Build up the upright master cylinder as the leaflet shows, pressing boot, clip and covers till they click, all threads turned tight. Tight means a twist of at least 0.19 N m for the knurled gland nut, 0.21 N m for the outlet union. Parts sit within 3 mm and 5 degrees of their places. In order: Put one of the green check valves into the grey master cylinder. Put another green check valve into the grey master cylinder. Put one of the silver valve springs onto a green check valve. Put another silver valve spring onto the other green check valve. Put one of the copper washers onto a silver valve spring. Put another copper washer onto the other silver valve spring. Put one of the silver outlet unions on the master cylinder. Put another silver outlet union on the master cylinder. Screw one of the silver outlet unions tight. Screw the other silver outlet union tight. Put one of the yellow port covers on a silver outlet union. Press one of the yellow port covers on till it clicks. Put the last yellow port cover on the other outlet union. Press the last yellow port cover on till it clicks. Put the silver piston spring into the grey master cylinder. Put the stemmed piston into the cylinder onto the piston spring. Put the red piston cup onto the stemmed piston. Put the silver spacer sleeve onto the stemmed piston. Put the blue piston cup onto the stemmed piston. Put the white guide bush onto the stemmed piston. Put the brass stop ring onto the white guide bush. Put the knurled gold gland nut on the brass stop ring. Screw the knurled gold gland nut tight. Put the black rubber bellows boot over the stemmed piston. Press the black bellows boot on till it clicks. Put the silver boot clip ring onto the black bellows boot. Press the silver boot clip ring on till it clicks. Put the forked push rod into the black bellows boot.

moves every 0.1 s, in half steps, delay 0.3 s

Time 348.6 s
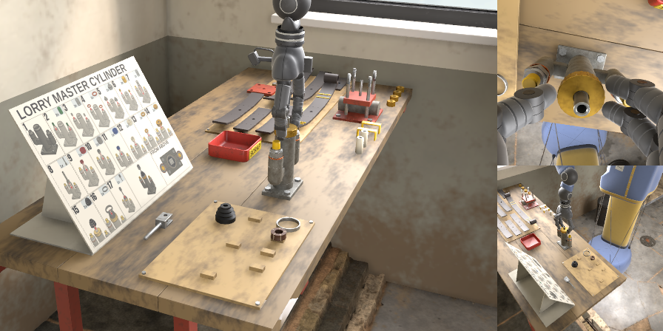C525 R523621565500600500519500598050t500463677i515536678m485536678e580478640

R502496498500402500500e505476481
R504498501500402498500
R502496498500414498500
R502496498500450500500
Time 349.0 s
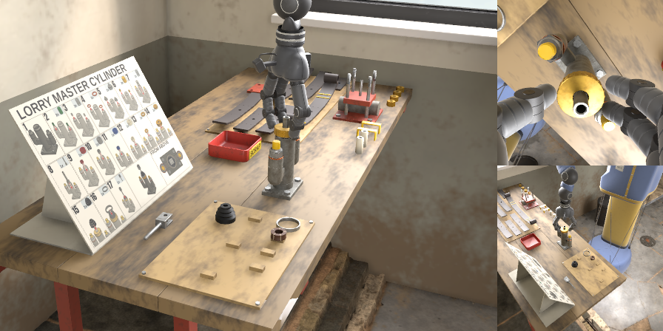C525 R524621565500600500449500586050t500463677i515536678m485536678e581473636

R502498498500484500500
hold
hold
R500496498500506500500t500506500i500495500m500495500
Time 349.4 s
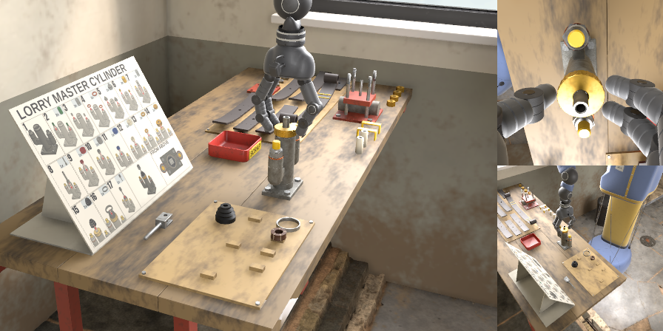C525 R524621565500600500414500551050t500463677i515536678m485536678e582469632

R502496498500510500500e494520515
R502498498500514500500t500501500i500495500m500495500e492528523
R500498498500518500500t500500499i500495500m500499500e492534527
R501498496500530500500t500508498i500496499m500496499e488550539
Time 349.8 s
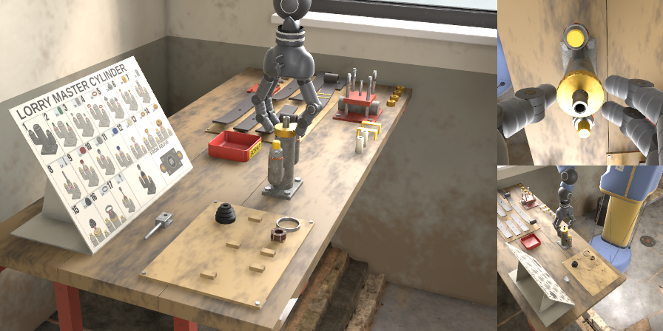C525 R524621565500600500415500553046t500465677i515533678m485533678e582469632

R503498496500544500500t500518495i500491497m500490497e485572552
R502498498502566502500t500526492i500485495m500483495e486574550
R502498498502586502500t500526491i500483495m500481495
R502498498502596502500m500482495
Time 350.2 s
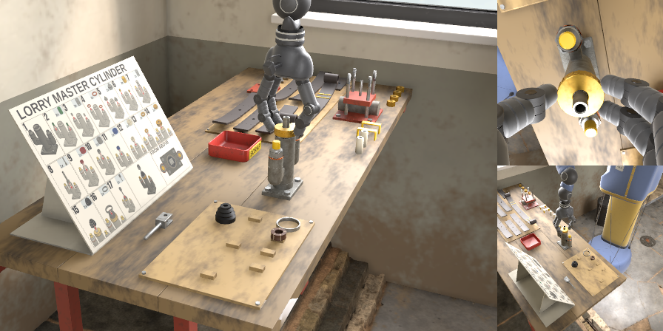C525 R524621565500600499426501568042t500466677i515531678m485531678e581476638

R502498498500600500500
R502498498500602500500e494526511
R502498498502602502500i500483495
R502498498502600502500
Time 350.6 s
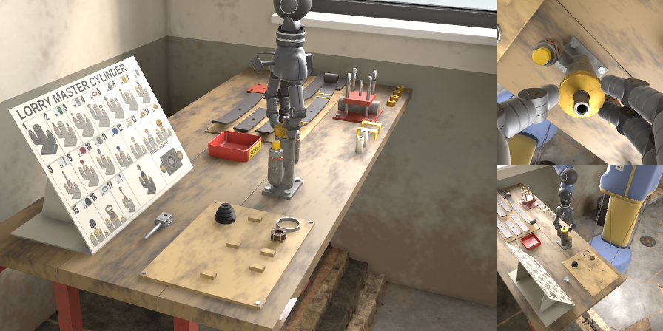C525 R523621565500600500480500598040t500468677i515530678m485530678e579487646

R502498498500600502500e496528514
R502498500500598500500
R502498498502594500500e495518505
R502498498502590502500e496506497
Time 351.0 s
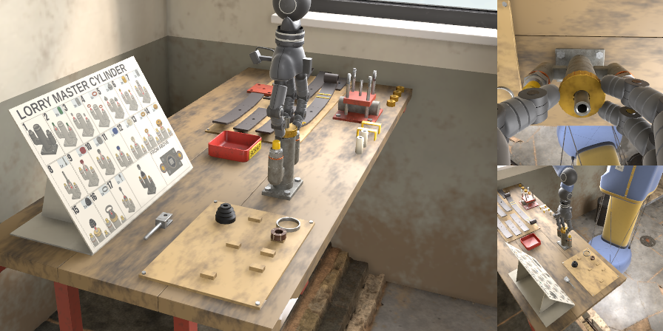C525 R523621565500600500552500585040t500468677i515530678m485530678e578492649

R502498498502594502500
R502498498500598502500e497518508
R502498498500602500500
R504498499502600500500
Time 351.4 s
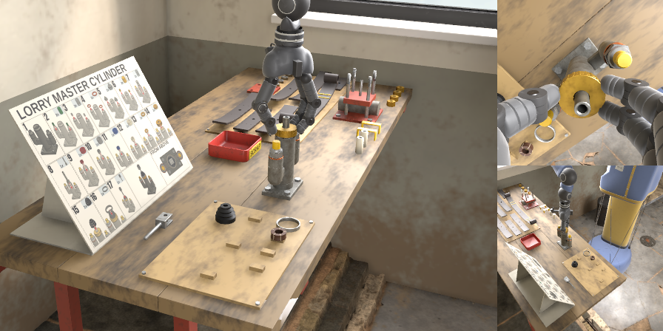C525 R523621565500600500595500532040t500468677i515530678m485530678e577495650

R504498499502598502500e496526510
R502498498502598502500
R502498498500596502500e498522510
R502498498500596502500
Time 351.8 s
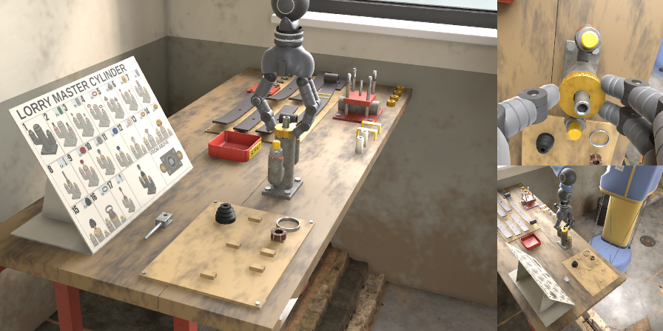C525 R523621566501600500592500460040t500468677i515530678m485530678e577499652

R504498499502596502500
R502498498502596500500e497520506
R502498498502588500500e498504500
R502498498502568502500e502478490
